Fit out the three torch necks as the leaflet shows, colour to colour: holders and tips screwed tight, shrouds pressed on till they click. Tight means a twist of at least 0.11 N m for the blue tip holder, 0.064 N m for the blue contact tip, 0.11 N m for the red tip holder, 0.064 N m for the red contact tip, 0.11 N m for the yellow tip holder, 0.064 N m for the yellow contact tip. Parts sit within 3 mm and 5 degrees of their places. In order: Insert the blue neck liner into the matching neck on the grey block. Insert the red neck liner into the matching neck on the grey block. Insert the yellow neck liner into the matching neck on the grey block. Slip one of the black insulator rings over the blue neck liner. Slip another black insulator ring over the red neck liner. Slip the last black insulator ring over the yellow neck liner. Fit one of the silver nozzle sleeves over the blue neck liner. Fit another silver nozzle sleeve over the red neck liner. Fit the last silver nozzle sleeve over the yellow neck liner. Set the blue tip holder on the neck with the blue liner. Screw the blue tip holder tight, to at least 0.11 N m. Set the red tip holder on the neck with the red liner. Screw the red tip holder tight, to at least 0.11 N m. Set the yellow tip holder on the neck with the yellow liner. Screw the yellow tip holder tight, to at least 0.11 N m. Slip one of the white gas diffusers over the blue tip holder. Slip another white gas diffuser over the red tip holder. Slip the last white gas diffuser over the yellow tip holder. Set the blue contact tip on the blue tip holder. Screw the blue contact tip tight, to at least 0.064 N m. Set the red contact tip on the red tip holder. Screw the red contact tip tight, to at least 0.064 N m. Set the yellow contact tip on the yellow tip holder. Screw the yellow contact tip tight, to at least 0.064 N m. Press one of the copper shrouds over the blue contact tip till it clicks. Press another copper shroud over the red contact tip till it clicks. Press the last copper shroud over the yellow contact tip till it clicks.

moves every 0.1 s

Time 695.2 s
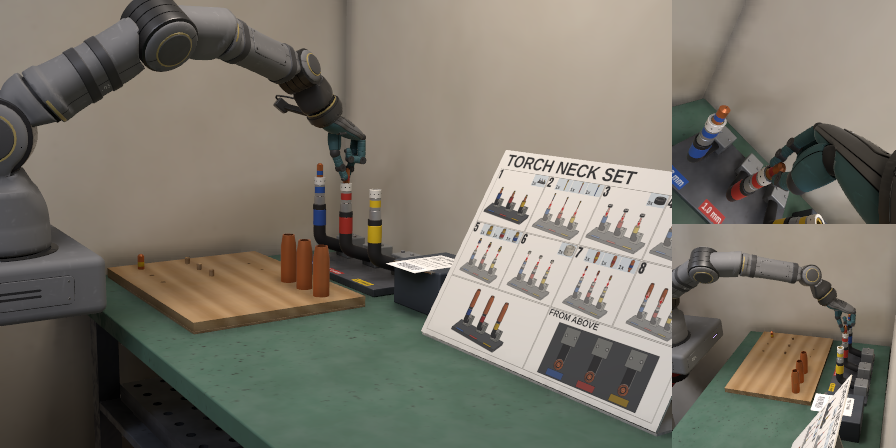C511 R503555651502600506584495553000t507531604i520545605m506538558e435496570

Rt509510496
hold
Rt508512496i499489495
hold
Rt504499500i498501500
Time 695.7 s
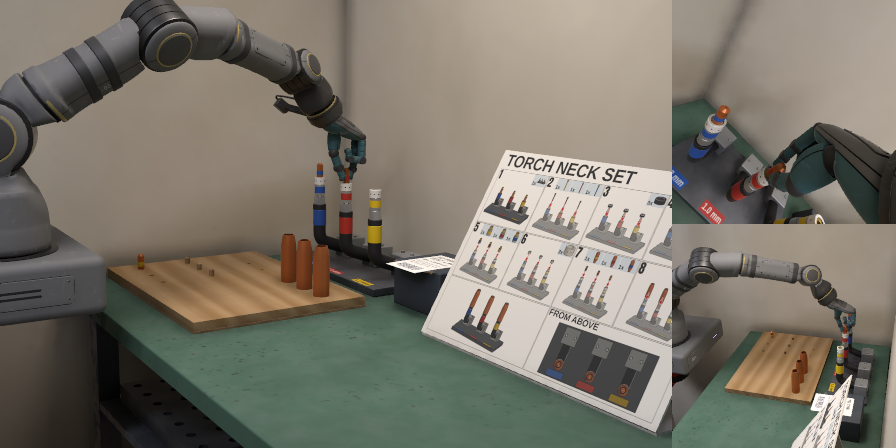C511 R503555651502600506584495553001t511529604i515547606m506538558e435496570

Rt503496500i498503500
Rt502495500i499504500
Rt498497499i501503499
Rt494499500i506501500
Rt490503500i509498500
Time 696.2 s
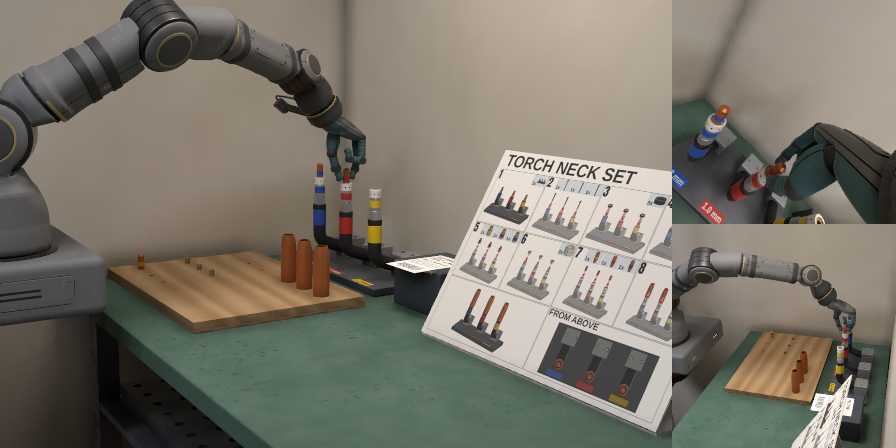C511 R503555651502600506584495553008t513524604i514551605m506538558e435496570

Rt490505500i509496500
Rt495506499i505494499
Rt502509499i499491498
Rt508511499i495488497
Rt509511498i494488496
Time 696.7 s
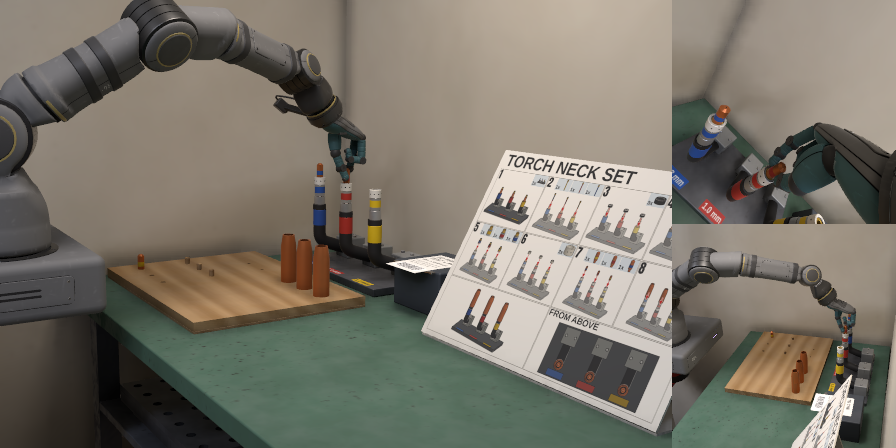C511 R503555651502600506584495553000t505532604i522544605m506538558e435496570

Rt510506499i496492497
hold
Rt510507498i497492496
Ri496492496
Rt510509497i496491496
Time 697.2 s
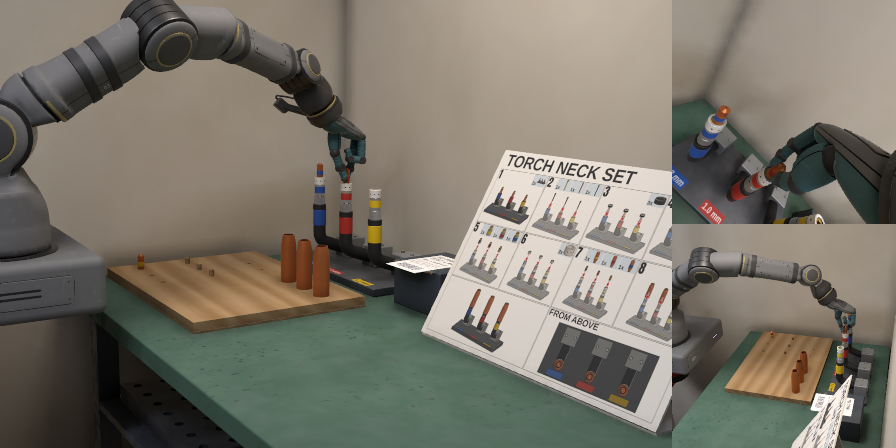C511 R503555651502600506584495553000t507531604i520545605m506538558e435496570

Rt510510496
hold
Rt508512495i499488495
R500500500
Rt503498500i498502500
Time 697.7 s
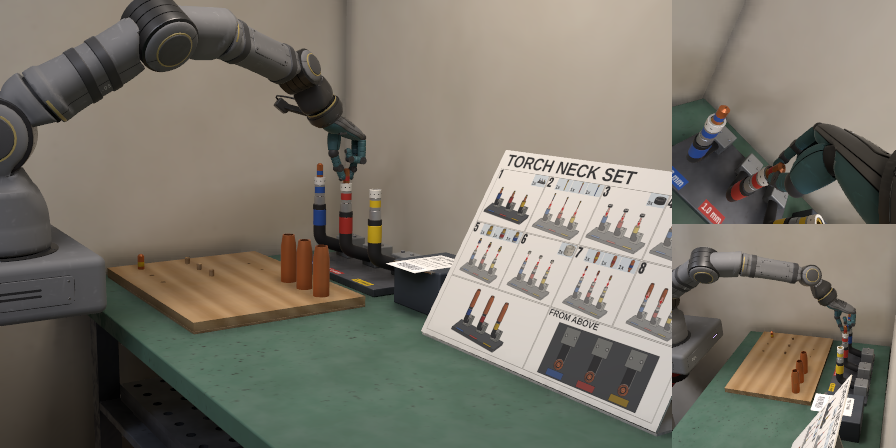C511 R503555651502600506584495553001t512528604i515547606m506538558e435496570

Rt502495500i499505500
Rt500496500i501505500
Rt495498500i504503500
Rt491501500i508499500
Rt489504500i509496500
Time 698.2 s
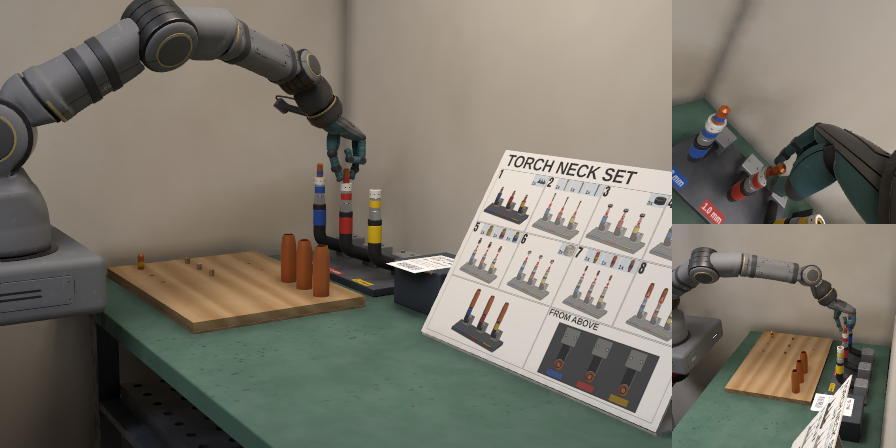C511 R503555651502600506584495553008t510524604i517552606m506538558e435496570

Rt493506500i507494500
Rt499508499i501493498
Rt506511499i496489497
Rt510512498i494487496
Rt511507499i496492498
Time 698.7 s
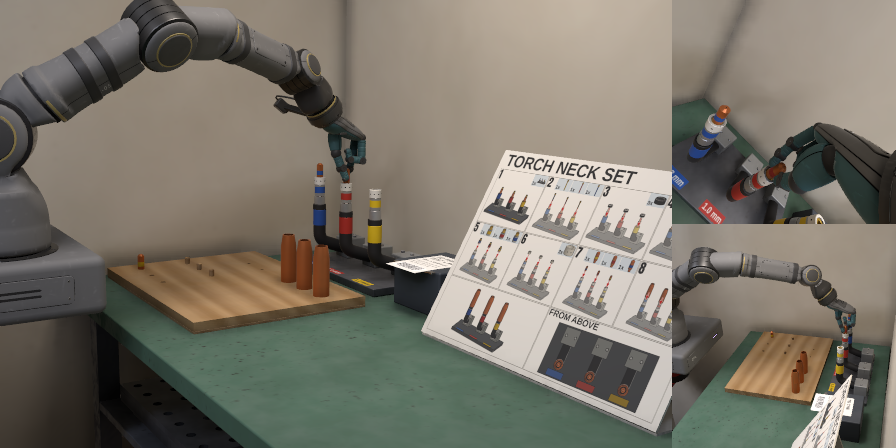C511 R503555651502600506584495553000t505532604i521543605m506538558e435496570

hold
Rt510507498i497493496
Rt509509497i496492496
Rt509510496i496491495
hold
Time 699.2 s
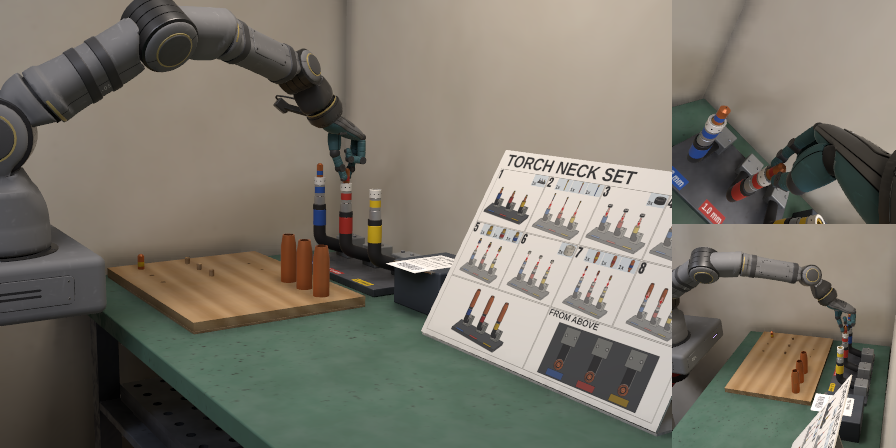C511 R503555651502600506584495553000t507530605i518545606m506538558e435496570

Rt509511496
Rt508512496
Ri500489496
Rt503499500i498502500
Rt503496500i498505500
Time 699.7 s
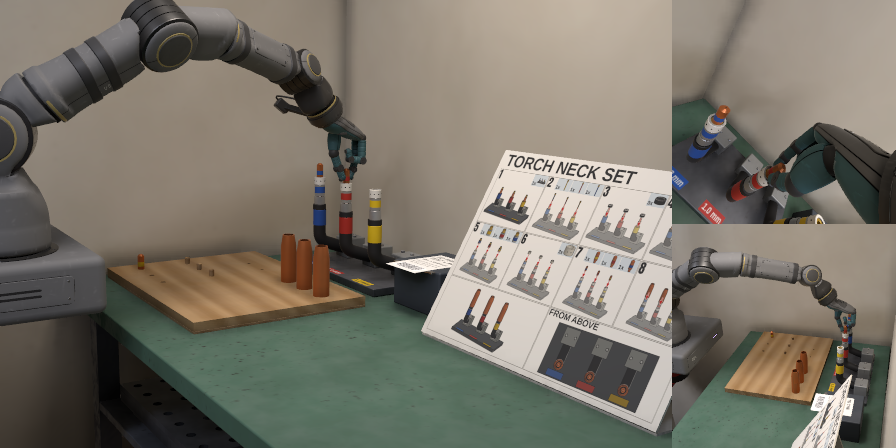C511 R503555651502600506584495553002t512528605i514547606m506538558e435496570

Rt502496500
Rt498497500i502503500
Rt493500500i507500500
Rt490503500i510497500
Rt491505500i509495500
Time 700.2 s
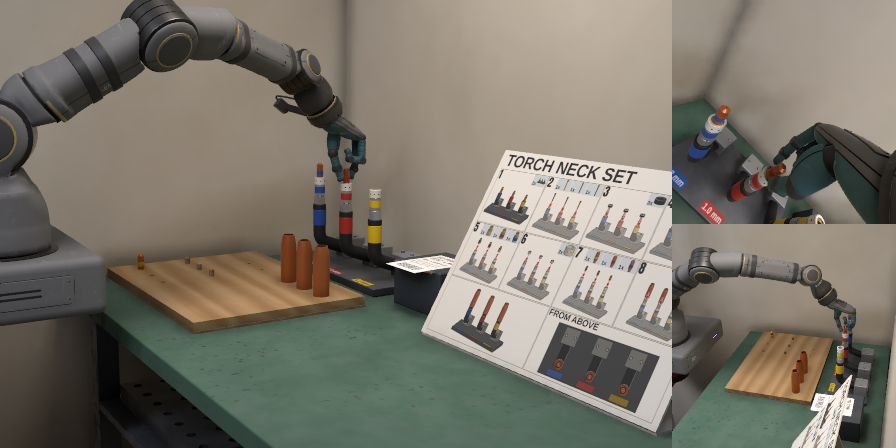C511 R503555651502600506584495553007t508525605i519551606m506538558e435496570

Rt496507499i503494499
Rt503509499i497491498
Rt509512498i494488496
Rt511508499i495491497
hold
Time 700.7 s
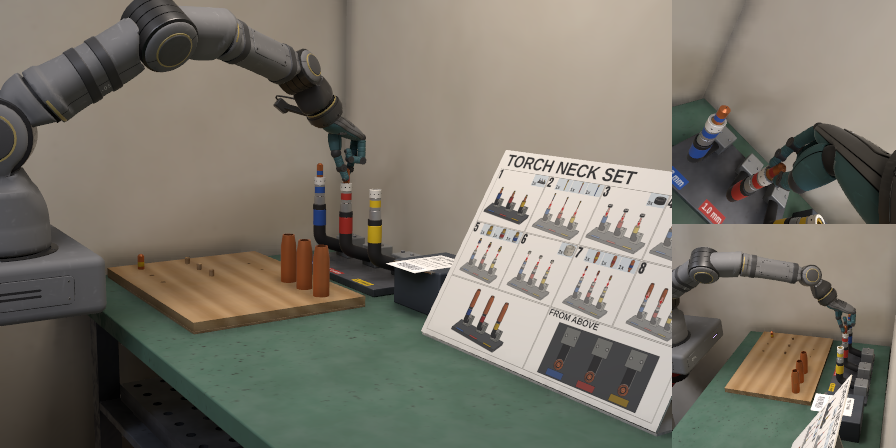C511 R503555651502600506584495553000t505531604i520544605m506538558e435496570

Rt510507498
hold
Rt509509497i497491496
Rt510510496
Ri497490495
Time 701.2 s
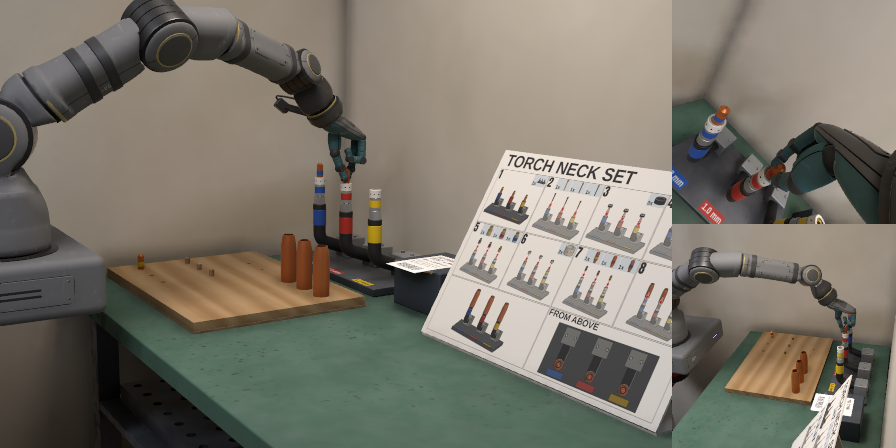C511 R503555651502600506584495553000t507530605i518545606m506538558e435496570

R500500499t509511495
Rt509512496
Rt506499500i498501500
Rt506497500i498504500
Rt506495500i498506500
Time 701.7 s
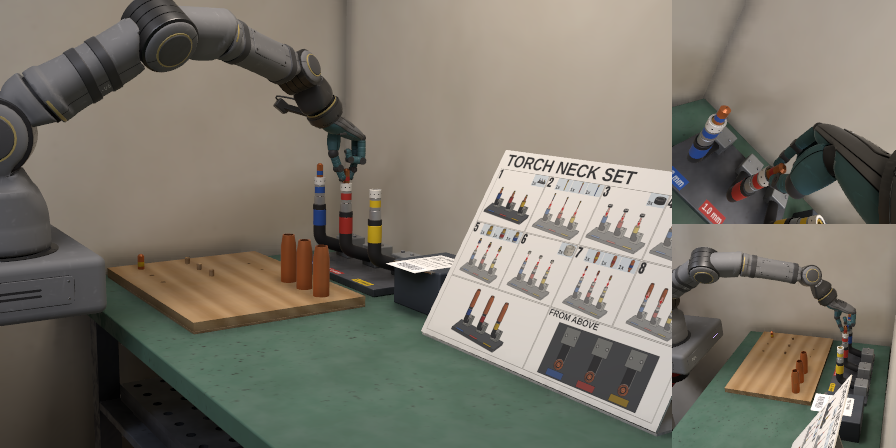C511 R503555651502600506584495553002t510528604i515548605m506538558e435496570

Rt501496500i500504500
Rt495498500i505502500
Rt490502500i508498500
Rt489505500i509495500
Rt494506500i506494500
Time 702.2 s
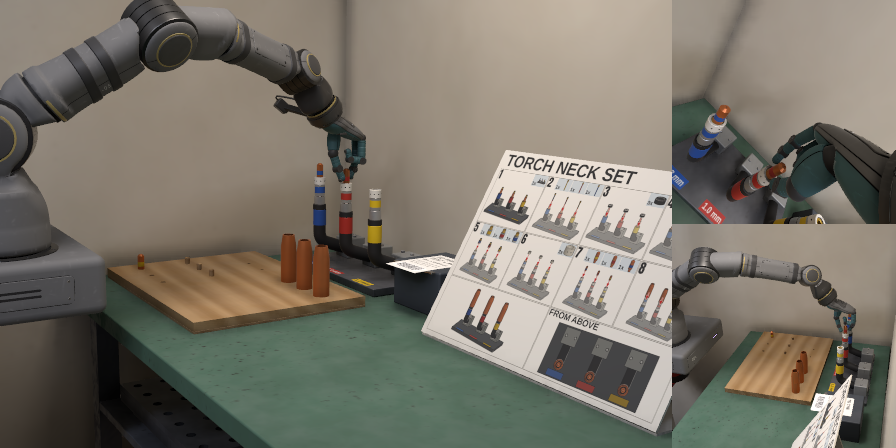C511 R503555651502600506584495553007t507525604i519551605m506538558e435496570

Rt501508500i500492499
Rt508511499i496489497
Rt510512498i494488496
Rt510507499i496492497
Rt509507498
Ri497492496
Rt510508497i496492496
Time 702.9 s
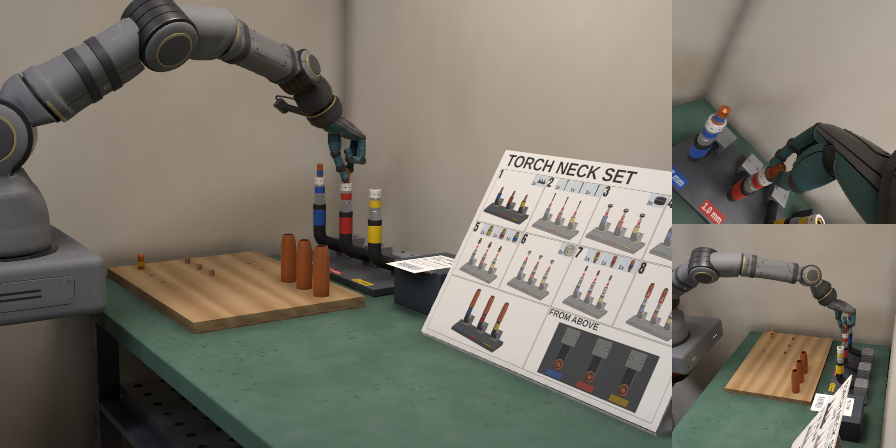C511 R503555651502600506584495553000t506531604i520544605m506538558e435496570

Rt510509497
Rt511510496
hold
hold
Ri499490496
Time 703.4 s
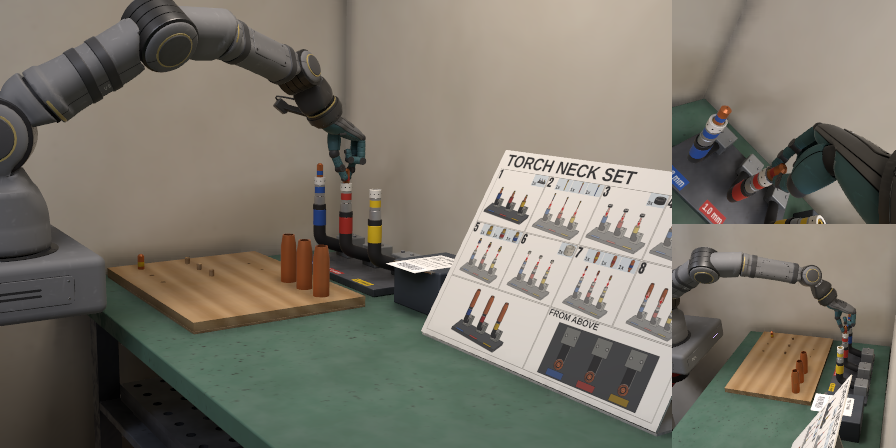C511 R503555651502600506584495553000t506530603i517545605m506538558e435496570

Rt508507498i498493497
Rt508500500i497501499
Rt508494501i497506500
Ri498506500
hold
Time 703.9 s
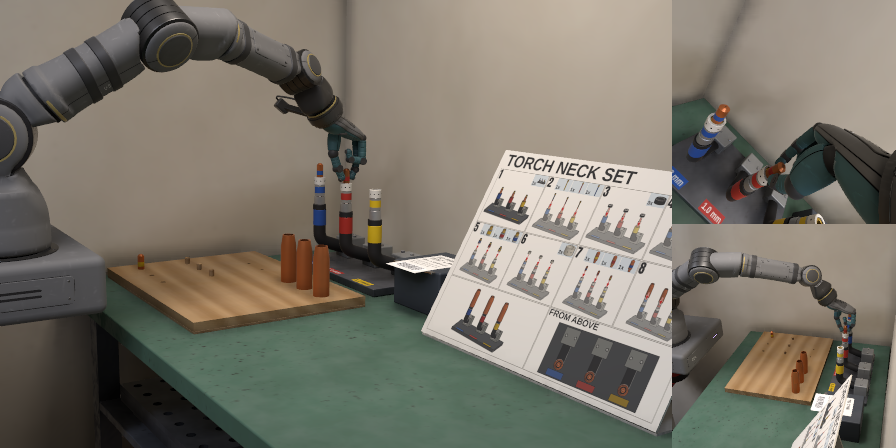C511 R503555651502600506584495553005t511526604i513549605m506538558e435496570

Rt501498500i500502500
Ri501501500
Ri499500500
Rt500501500i500501500m500500501
Rt499501500i499502500m500500502
hold
R500500500499500500500t499504500i500496500m500499504
R500500500496500501500t500504500
R500500500494500502500t500504500
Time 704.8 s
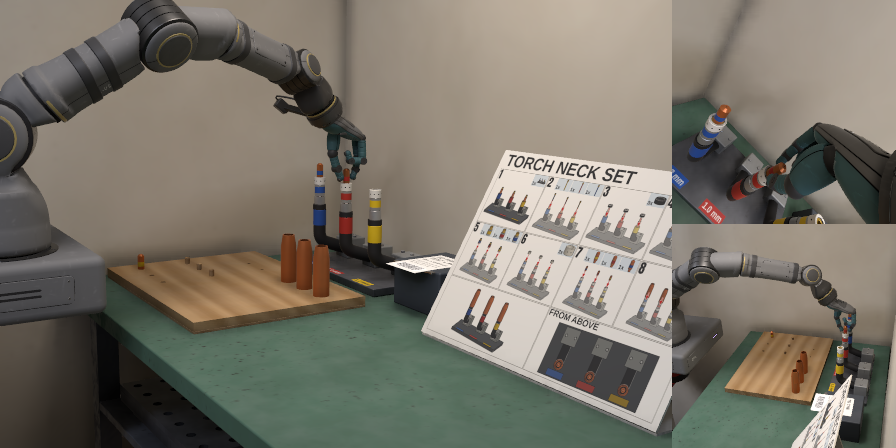C511 R503555651502600505584495553006t513526604i513552605m506537561e435496570

R500499500495500502500t500504500i501495500
Rt500502499i500497499
Rt501512496i502487495m500500498
Rt502521491i504479489m500500497
Rt503525489i505475487
Rm500500497
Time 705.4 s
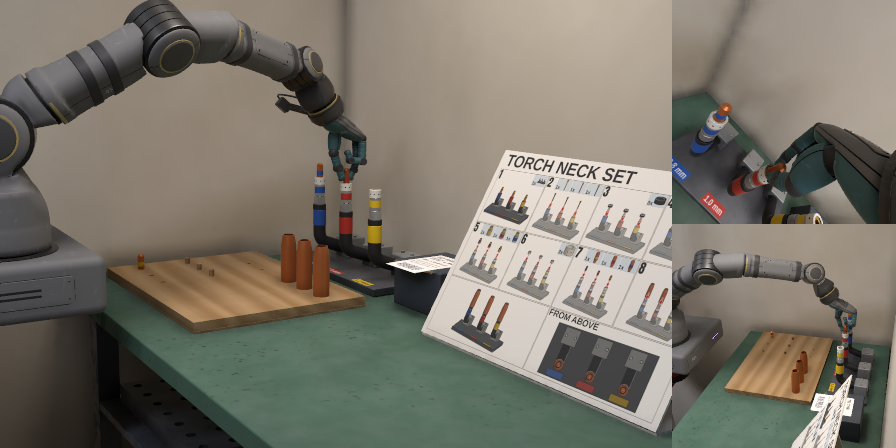C511 R503555651500600500585500553001t513529604i514548605m506537560e435498572

Rt503525489m500500497
Rt502523490i504478489
Rt502516494i503485493m500500497
Rt501510496i502489496
Rm500500497
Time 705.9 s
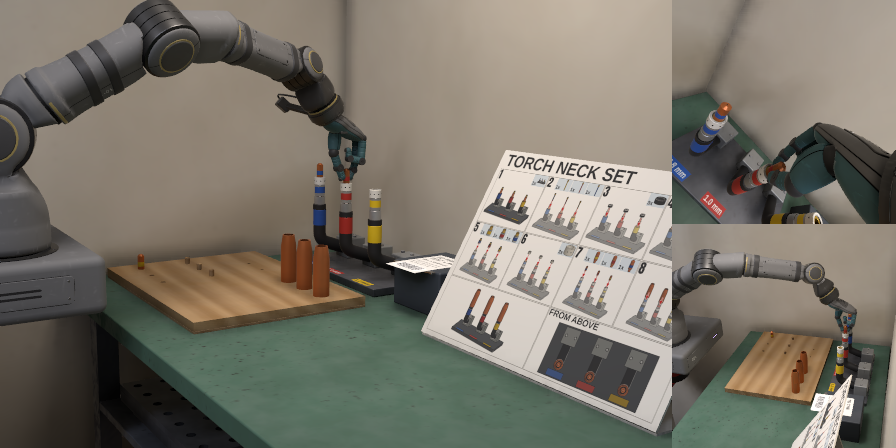C511 R503555651500600500585500553001t513529604i516548605m506537556e435497572

Rt501512496i499488495
Rt501511496m500500498
Rt501511497i501489496m500501498
R500499499500501500500
R500498499500502500500
R500498499500504500500
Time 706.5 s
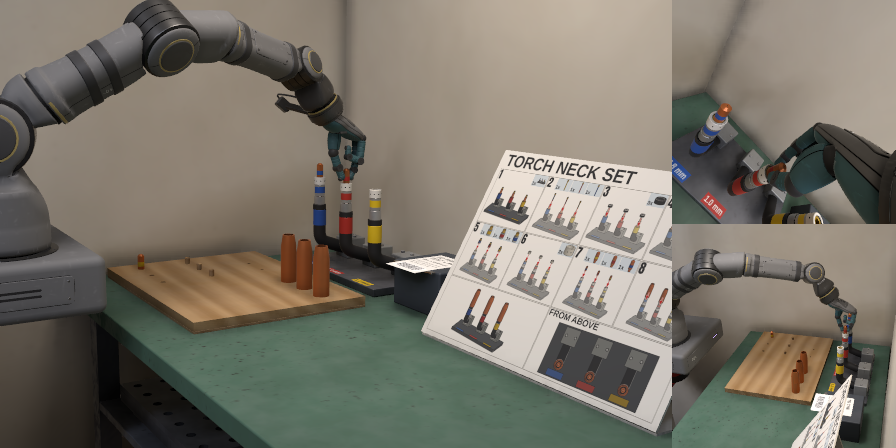C511 R503555651500600500585500553002t513529604i514548605m506538553e435497572

R500498499500505500500
R500499499500507500500
R500499499500509500500
R500499500500512500500
R500499500500513500500
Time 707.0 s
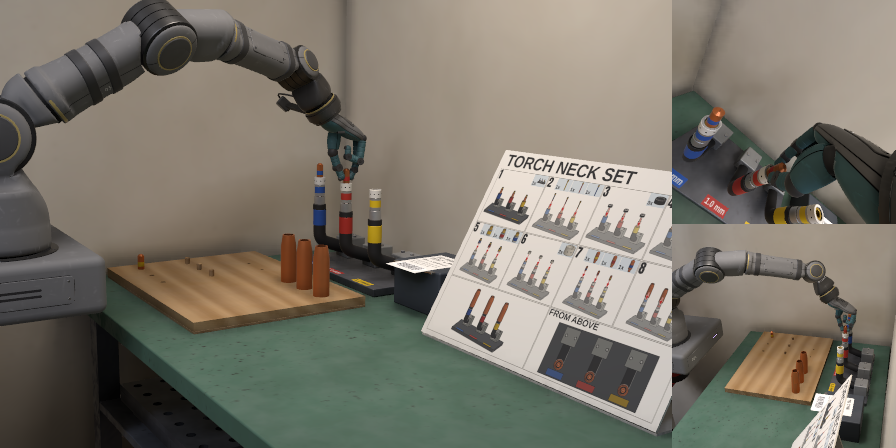C511 R503555651500600500591500541002t512529604i514548605m506538553e434497574

R500499499500513500500
R500498499500513500500
R500499499500513500500t504512496i502488495
R500499499500514500500
R500499499500513500500t505513496i502487495
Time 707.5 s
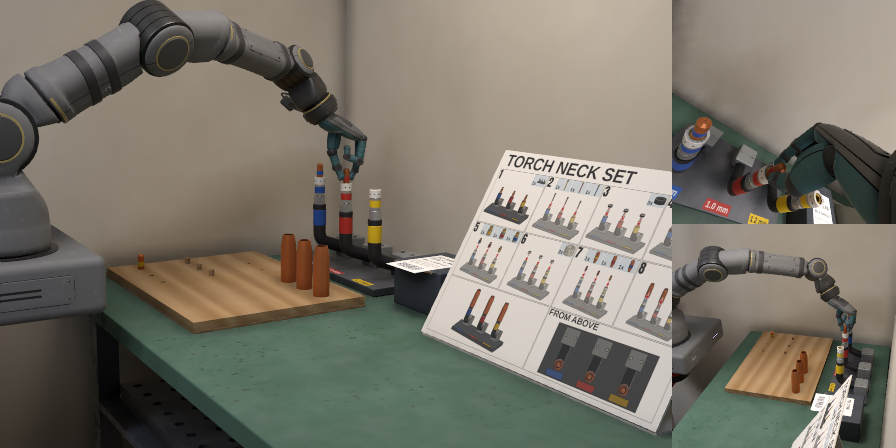C511 R503555651500600500597500525001t511529604i515548605m506538553e432497579

R500498500500513500500t505514495i501487495
R500498500500512500500
R500499500500512499500i501486494
R500499499500509499500t507516494i502484493
Rt508519492i503482492
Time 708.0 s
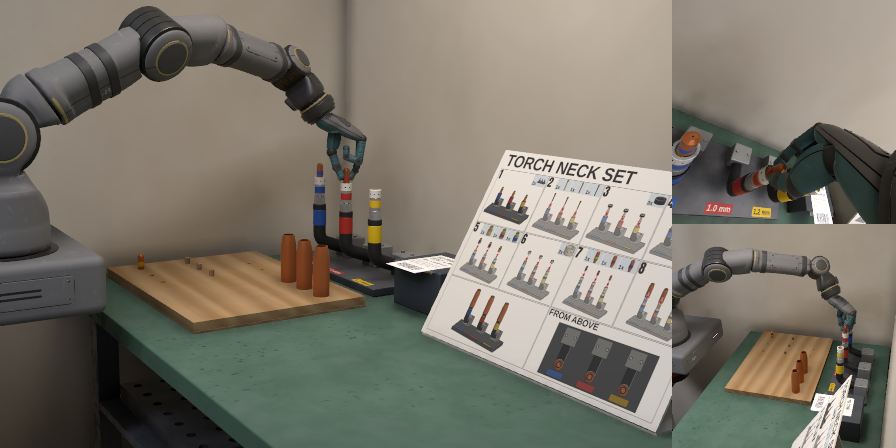C511 R503555651500600500600500506001t510529604i516547605m506538553e431499583

Rt508522490i502480490
Rt509523490i503478489
Rt509525488i505477488
R500498499
hold
R500498499500501500500
R500498498500504501500
R500498498500507501500
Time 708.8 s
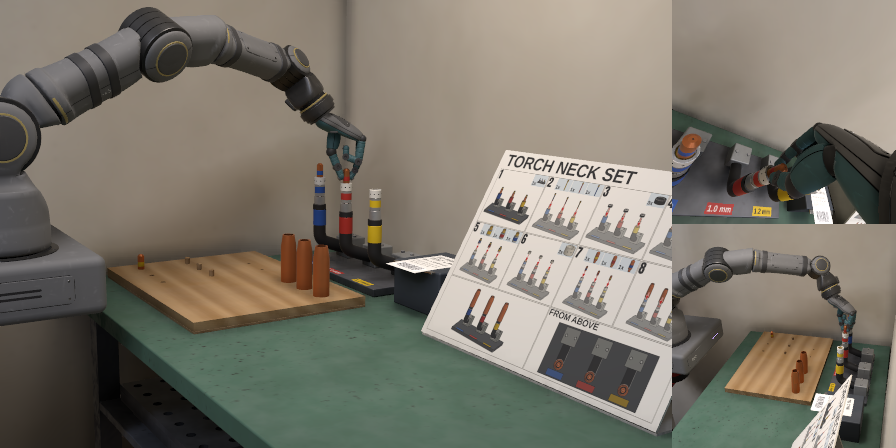C511 R503555651500600500600500505000t511530604i514547605m506538553e431500583

R500498498500509500500
R499498498500509500500
R499498498500507500500
R500498498500506500500t510525488
R500499498500500500500
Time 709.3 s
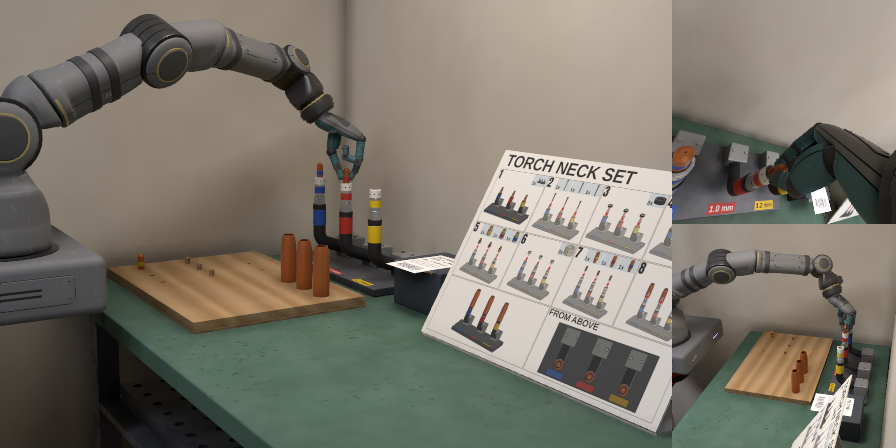C511 R503555651500600500600500494000t511530604i514547605m506538553e430502586

hold
hold
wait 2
Rt509521491i504481491
Rt504509497i501492497
Rt500499500i501500500
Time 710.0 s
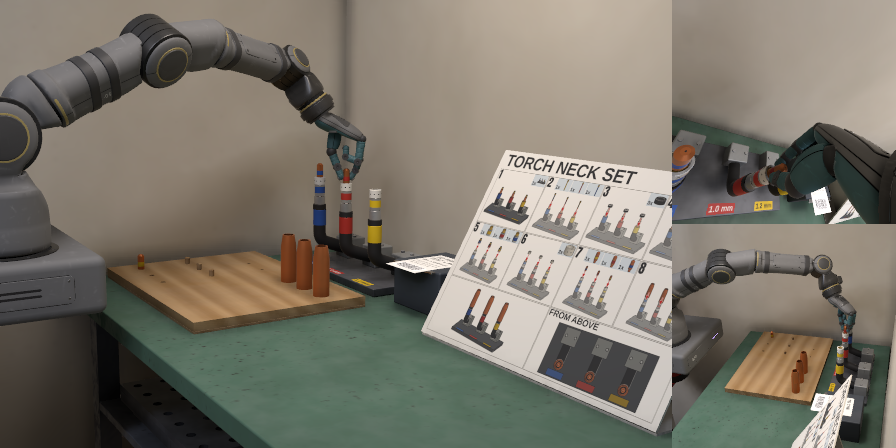C511 R503555651500600500600500495001t511529604i513548605m506538553e430502586

Rt500499500i500501500
Rt500499500i500502500
Rt500498500i499502500
R500499500t500496500i499504500
Rt501494500i499507500m500501503
Rm500499505
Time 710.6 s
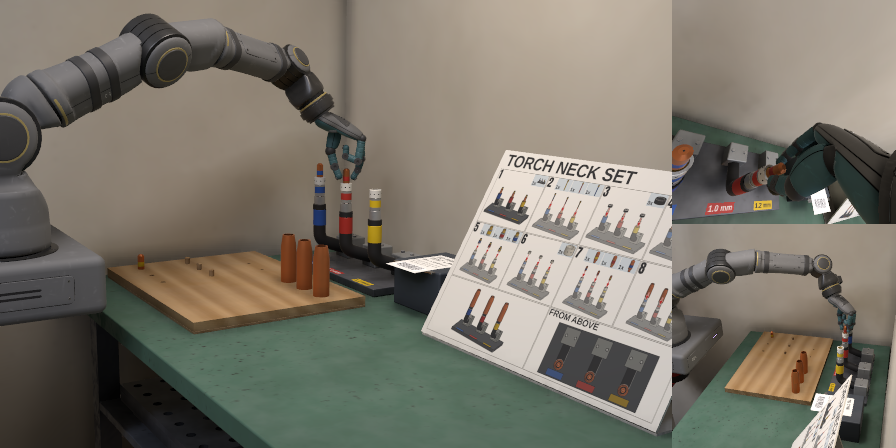C511 R503555651500600500600500495009t511524604i513553605m506538553e430502586

Ri500504500m500497506
Rm500499505
Rm499501503
R500499499m499501503
hold
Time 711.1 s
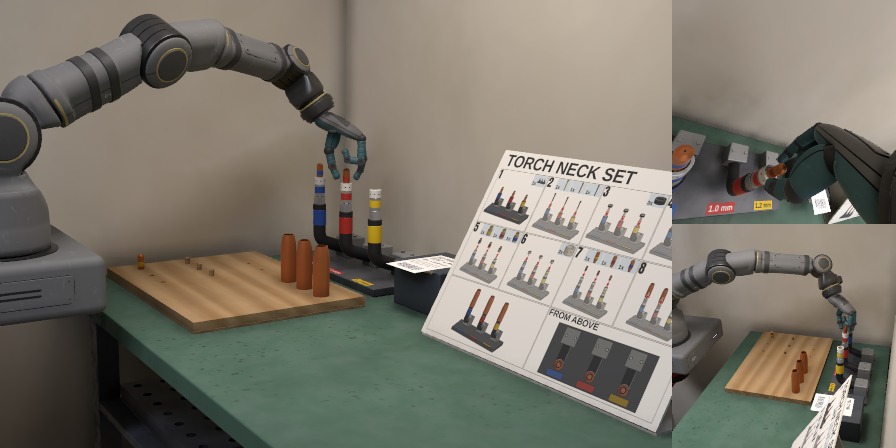C511 R503555651500600500600500495013t512521604i513557605m505537560e430502586

hold
Rm500500501
Rm500500501
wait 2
R500500499500483500500t501500500i500499500
R500500499500466500500t501506499i500493498m500500499
R501500498500452500500t501501500i500499500m500500501
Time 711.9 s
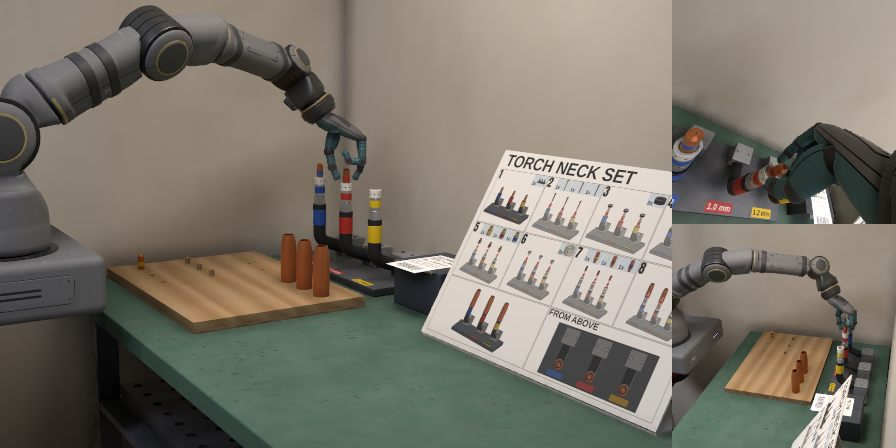C511 R503555651500600500598500517010t513523604i513554605m505537562e431499582

R500499498501451500500t501505499i501495499m501500500
R501498499501465500500t501511497i502490497m500500498
R501498499501481500500t500501500i500499500m500500501
R500499500t500496501i499505501m500500501
Rt499493502i498507502
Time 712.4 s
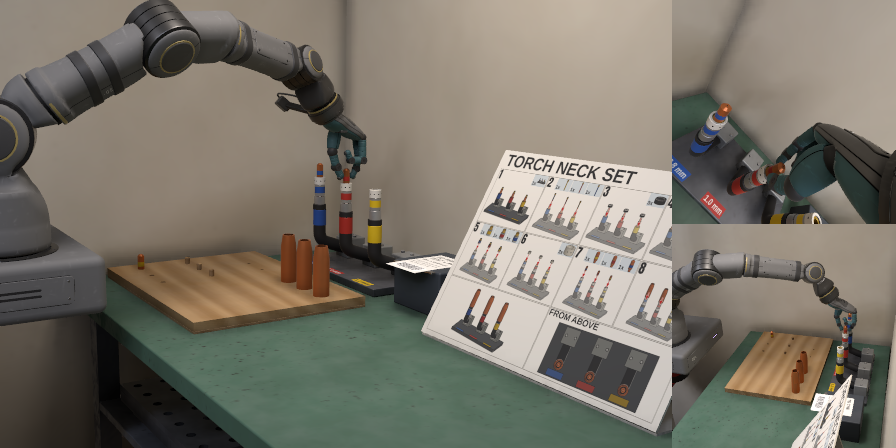C511 R503555651500600500585500553005t513526603i514552604m505536562e436498572

hold
Rt500498501
Ri500500499
Rt500506500i501494500
Rt500507500
Ri500496500
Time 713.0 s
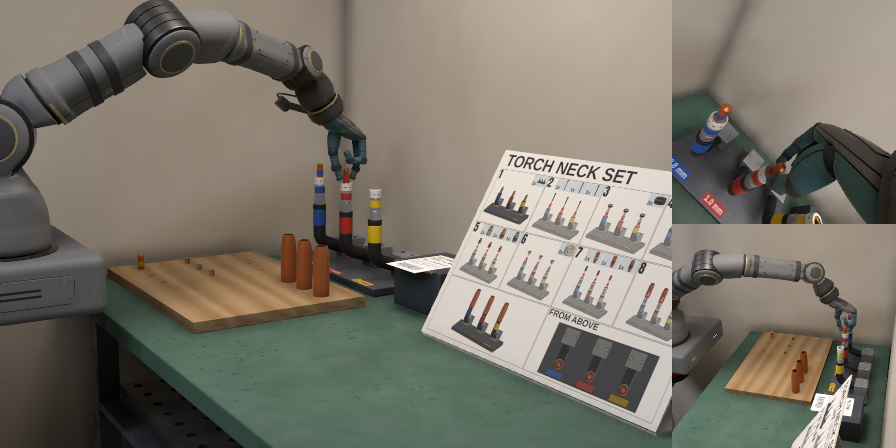C511 R503555651500600500584500553005t513527605i513552606m506537563e436498572

Rt500506500i500494500
Rt500505500i500494500
Rt500500499
Rt501510496i502491496m500500499
Rt502520492i503482491m500500497
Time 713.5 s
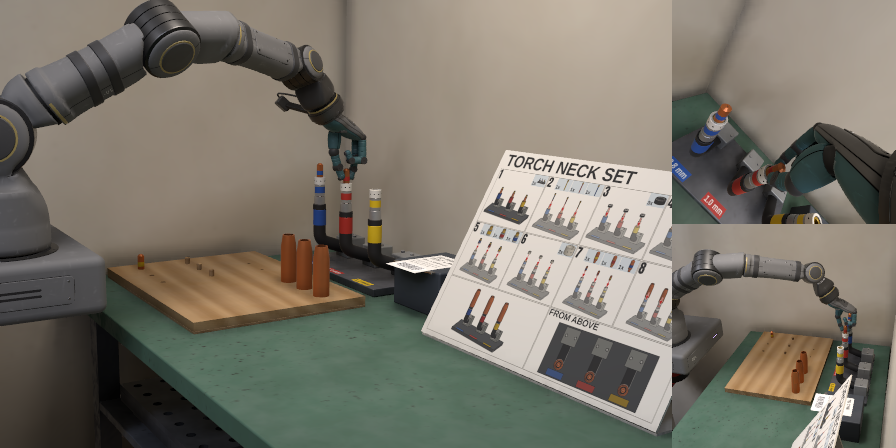C511 R503555651500600500585500553001t513529604i513549606m506537562e436498572

Rt503528487i505475486
Rm500500497
Rt504526488m500500497
hold
Rm500500497
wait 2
R500499500500501500500m500500498
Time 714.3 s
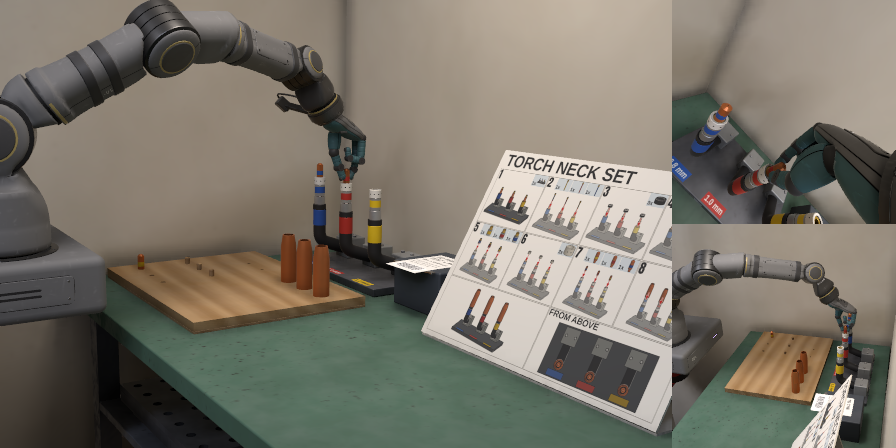C511 R503555651500600500585500553000t512530604i514548605m506537556e436498572

R500499500500502500500
R500499500500504500500
R500499500500506500500m500500498
R500499500500508500500
R500499500500510500500
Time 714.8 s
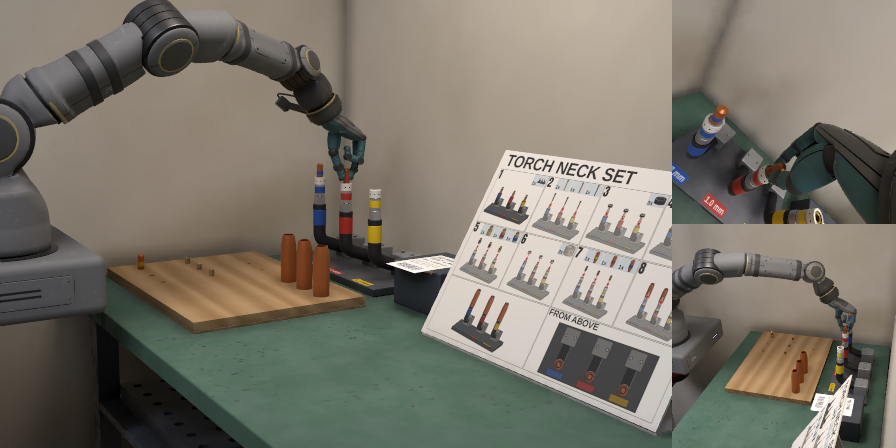C511 R503555651500600500588500547000t511530604i514548605m506537553e435497573

R500499499500512500500
R500499499500513500500
R500499499500513500500t506526488m500501499
R500499499500513500500
R500499499500513500500
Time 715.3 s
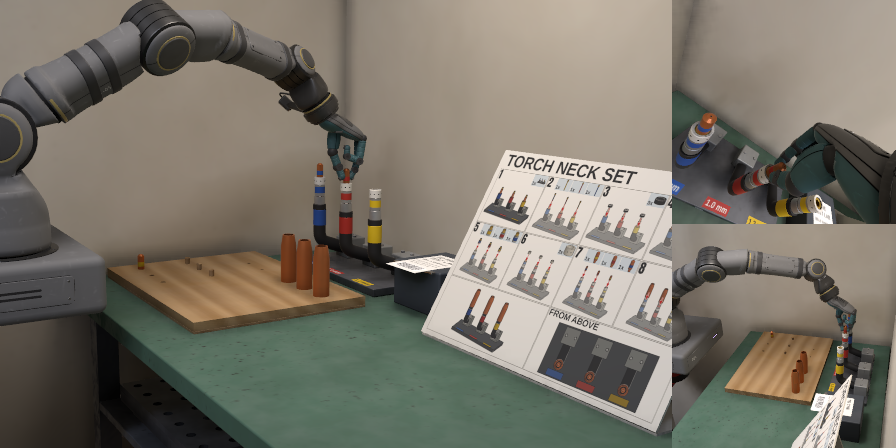C511 R503555651500600500596500530000t511530604i514548605m506538553e433497577

R500499500500513500500
R500499500500514500500
R500499499500513500500t507526488
R500499499500512500500
R500499499500511499500
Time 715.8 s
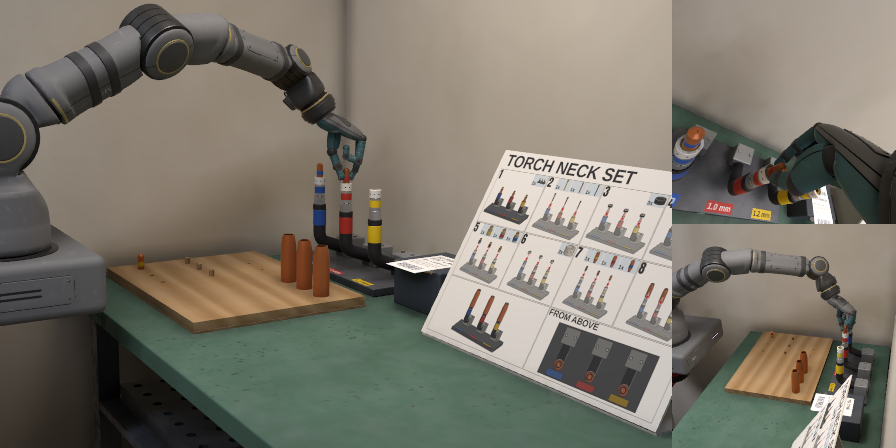C511 R503555651500600501599500511000t510531604i514548605m506538552e432499581

Rt509526488
hold
R500499499499501500500
Rt511526488i504477488
hold
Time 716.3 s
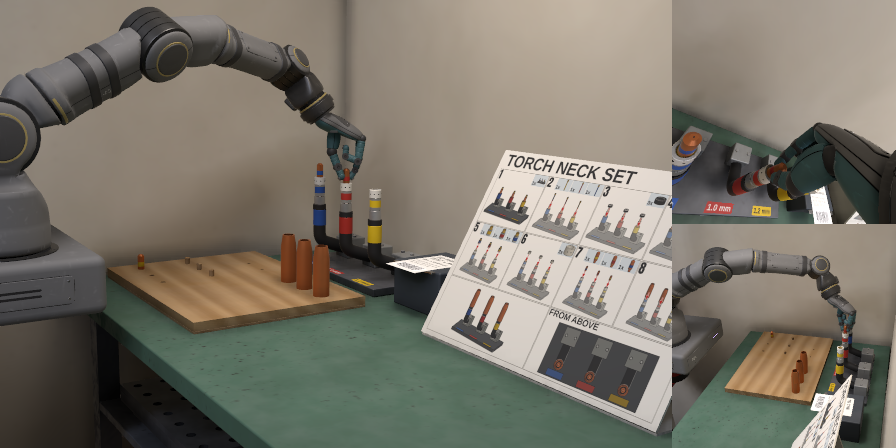C511 R503555651500600500600500506000t510531604i514548605m506538552e431500583

hold
R500499499500503500500
R500499499501506500500
R500499499501509500500
R500499498500510500500t512526487
R500499499500511500500
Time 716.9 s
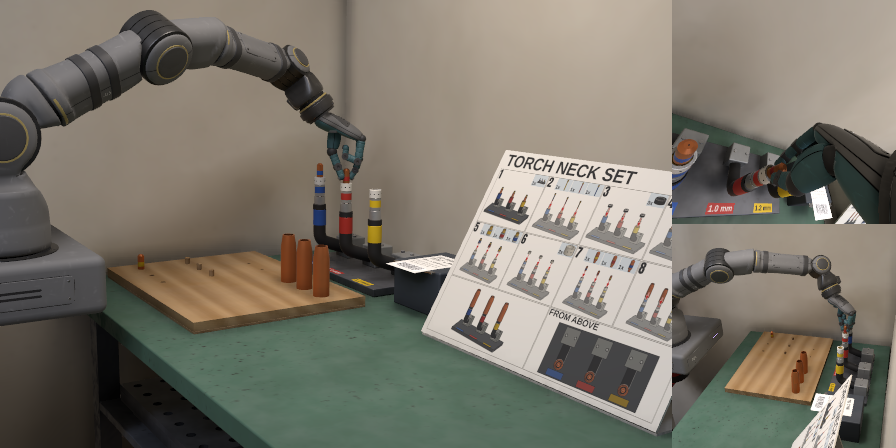C511 R503555651500600500600500498000t509531604i514548605m506538552e431501585

R499499499500511500500
R500499499500510500500
R500499499500509500500t513526487
hold
R499499499500504500500
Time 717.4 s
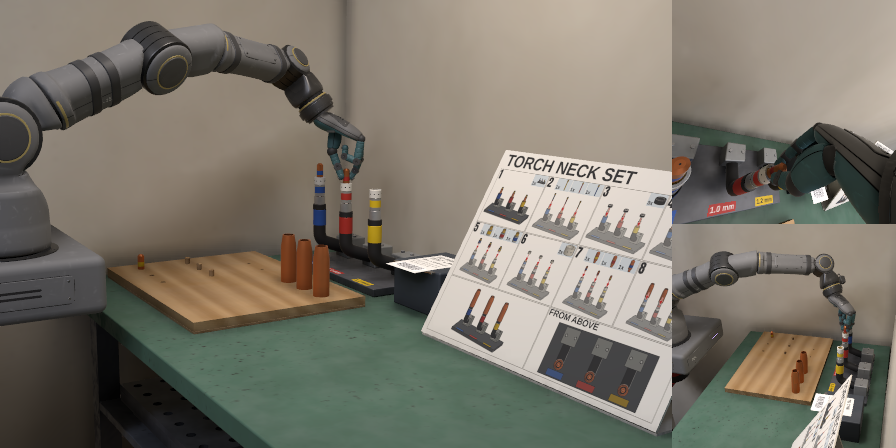C511 R503555651500600500599500485000t510531604i514548605m506538552e430505589

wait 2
Rt514526487i504478489
Rt512520491i503483492
Rt504507498i501494498
R500499499t500499500i499500500
Rt500498500i500501500
Ri500501500
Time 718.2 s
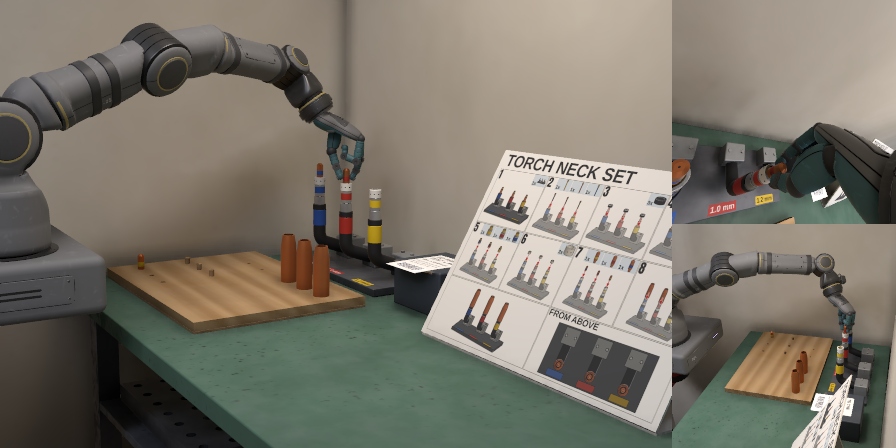C511 R503555651500600500599500483003t509529604i514551605m506538552e430505589

Rt501498500i500502500
R500499499t501494500i500505500m500500501
Rt502493500i499508499m500499505
Ri499506500m500500506
Rt502497500i499502500m500500505
Rm499500505
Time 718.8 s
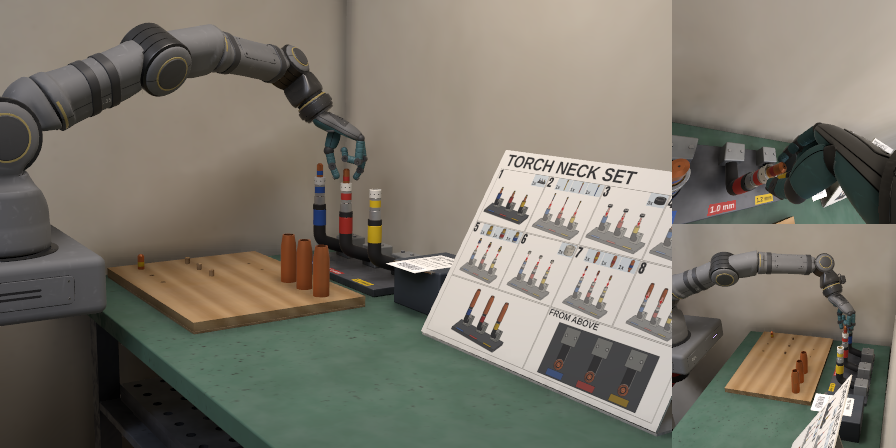C511 R503555651500600500599500483013t511522604i513558605m506537557e430505589

Rm500499503
Rm500499503
Rm500500502
Rt501500501
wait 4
R500490499t500497500i500502500
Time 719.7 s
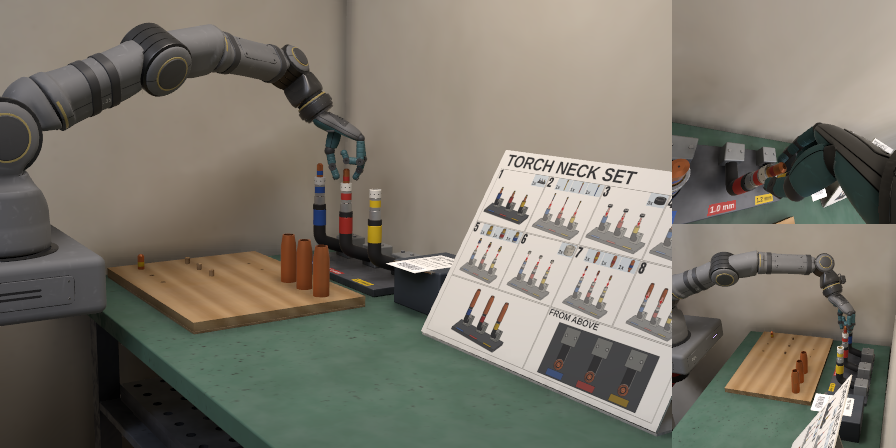C511 R503555651500600500599500483013t513522605i513557605m505537562e430505589

R500480499
R495469499500497500500i500502500
R488466499500494500500
R472471498500489500500
R456480497500485500500
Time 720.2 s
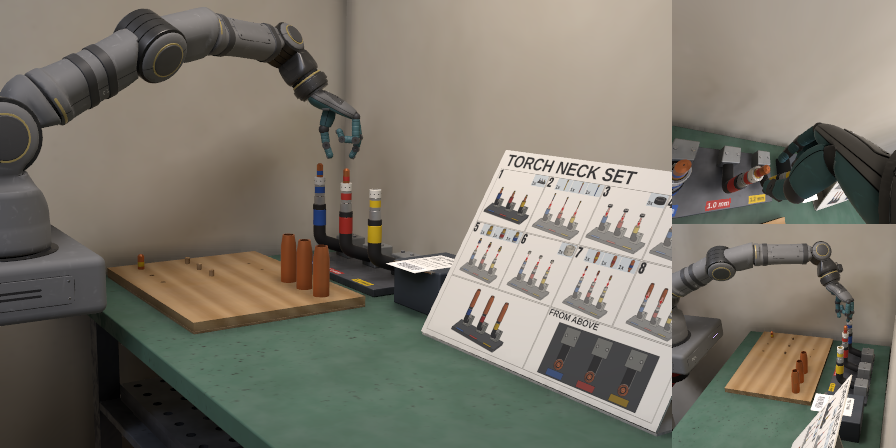C511 R499544651500600500599500489017t512519605i513559605m505537562e428498586

R442492496500481501500e476445464
R436501495500479501500
R436509494500477501500
R438513495500477501500
R441515496500477501500
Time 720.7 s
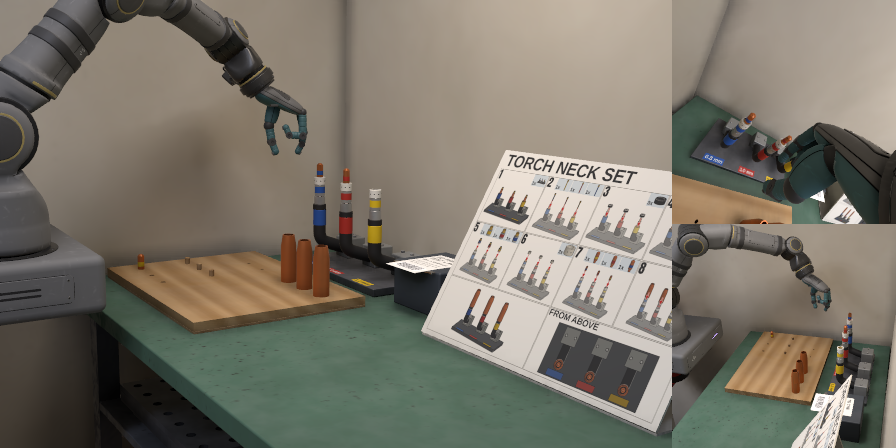C511 R476544650501600501599499516017t512519605i513559605m505537562e417478572

R443517497499477501500
R444519497499477501500
R445521496500477501500
R446523496500477501500
R447524496500477501500
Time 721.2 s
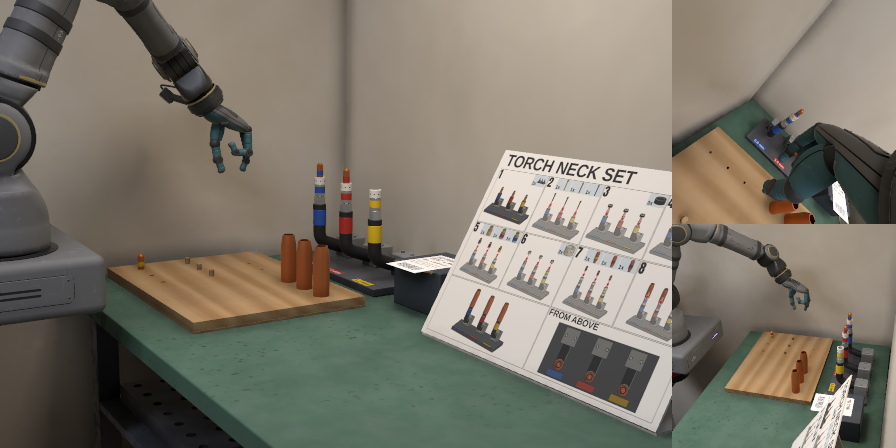C511 R449553648501600500586499551017t512519605i513559605m505537562e406471565

R446527497500476501500
R446530497500477501500
R446534497500477501500
R447537497500478501500
R450541497500480501500
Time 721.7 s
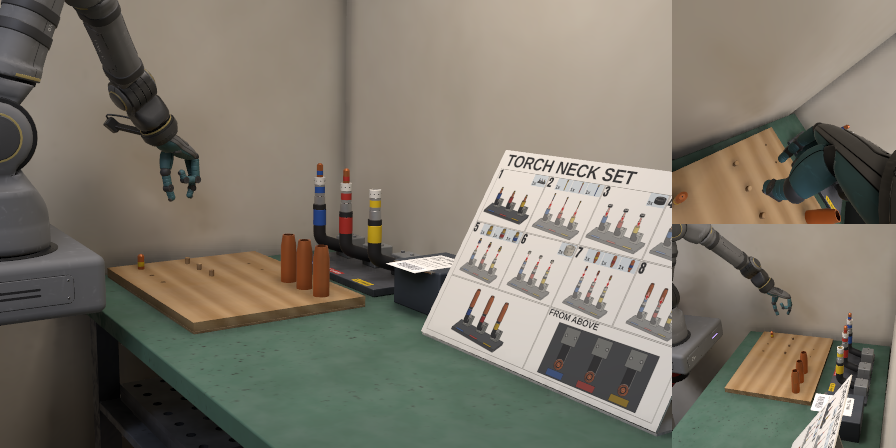C511 R428564647500600500566500575017t512519605i513559605m505537562e401469565

R453546497500483501500
R461550497500489500500
R470550498500494500500
R482543499
R491532500
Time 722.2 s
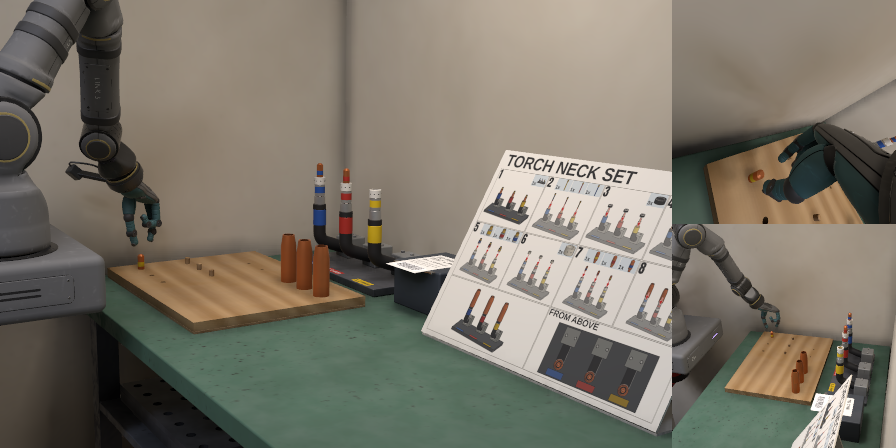C511 R410586646500600500551500586017t512519605i513559605m505537562e410476576

R498519500
hold
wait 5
R501499499
hold
hold
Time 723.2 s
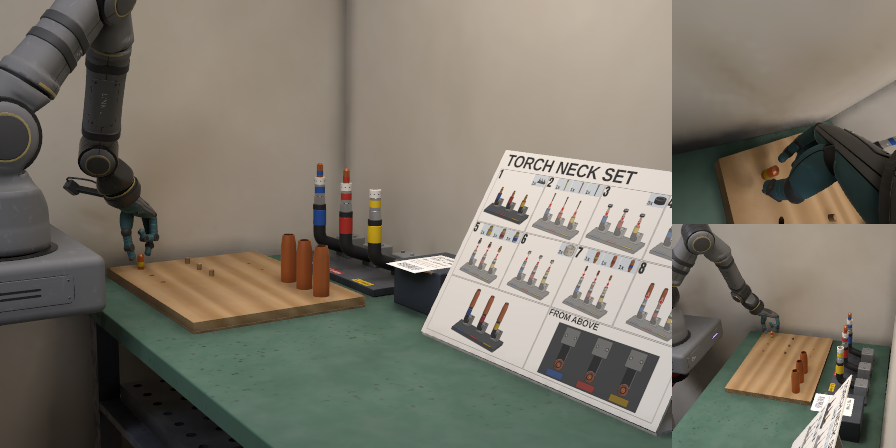C511 R410591646500600500551500586017t512519605i513559605m505537562e413480579

R502504500t500507500i500495500
R502508500
R502509500t500507500i500495500
R501507500t500506500i500495500
R500504500t500506500i500495500
